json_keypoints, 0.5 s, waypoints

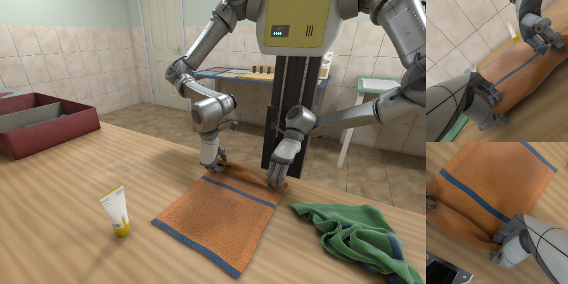R 442 -120 39, -73 5 -68, 67 -5 -74, 7, tips 16 38 134, 24 61 135, 6 62 135, -11 56 131. L 424 74 21, 16 -1 -99, -99 6 -16, 28, tips 15 -29 135, 25 -74 136, 6 -74 136, -11 -74 131. Base. Camera 1045 192 473, -77 -45 -45, -50 86 -1
{"right": {"points": [530.1, -125.7, 119.8, 432.7, -119.1, 48.6, 451.1, -120.4, 28.6], "thumb": [16.4, 37.7, 134.3], "index": [24.5, 60.6, 135.2], "middle": [5.9, 61.6, 134.7], "ring": [-10.8, 56.3, 131.3]}, "left": {"points": [404.8, 75.7, 139.3, 399.7, 75.5, 17.0, 447.4, 72.4, 24.6], "thumb": [15.0, -29.4, 134.5], "index": [25.0, -74.0, 135.5], "middle": [6.4, -74.0, 135.6], "ring": [-11.3, -73.5, 131.3]}, "base": [0.0, 0.0, 0.000]}

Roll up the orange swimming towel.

{"right": {"points": [530.0, -125.8, 119.8, 433.2, -119.2, 48.1, 450.5, -120.4, 29.3], "thumb": [16.9, 38.9, 133.5], "index": [24.5, 59.4, 134.2], "middle": [5.9, 61.1, 134.5], "ring": [-10.9, 56.7, 131.1]}, "left": {"points": [406.8, 76.2, 137.3, 415.5, 75.9, 16.7, 445.2, 73.9, 22.6], "thumb": [16.7, -38.4, 134.6], "index": [25.0, -63.9, 135.7], "middle": [6.5, -63.6, 135.8], "ring": [-11.4, -64.3, 131.3]}}
